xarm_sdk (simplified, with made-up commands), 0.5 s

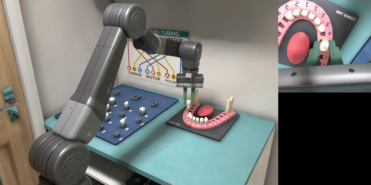R 686 -71 105, -1 1 -100, -45 89 1, 18. Base. Camera -256 -512 595, 73 55 -40, 59 -81 -4
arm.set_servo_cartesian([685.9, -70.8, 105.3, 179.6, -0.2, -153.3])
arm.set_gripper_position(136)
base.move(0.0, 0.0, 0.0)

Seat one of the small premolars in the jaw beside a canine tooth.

arm.set_servo_cartesian([688.3, -74.9, 98.0, 180.2, -0.2, -153.8])
arm.set_gripper_position(0)
base.move(0.1, 0.0, 0.0)
